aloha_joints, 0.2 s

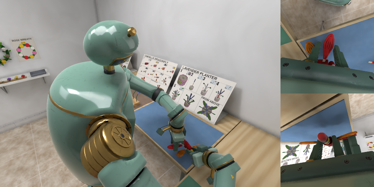R joints 56 41 -69 99 -92 63 97, 431 -50 66, -14 79 -60, -98 -19 -1, 26. L joints 63 10 -77 111 108 -138 -39, 357 -7 70, 3 3 -100, 4 100 3, 35. Torso joints 295. Base. Camera 126 -487 688, 11 85 -51, 99 -14 -2
[1.094, 0.179, -1.341, 1.930, 1.886, -2.409, -0.683, 0.32, 0.976, 0.719, -1.200, 1.725, -1.613, 1.108, 1.692, 0.24, 0.295, 0.000, 0.000, 0.000]

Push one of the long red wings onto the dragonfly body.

[1.103, 0.180, -1.343, 1.935, 1.896, -2.409, -0.677, 0.37, 0.976, 0.719, -1.200, 1.723, -1.612, 1.109, 1.690, 0.23, 0.295, 0.000, 0.000, 0.000]
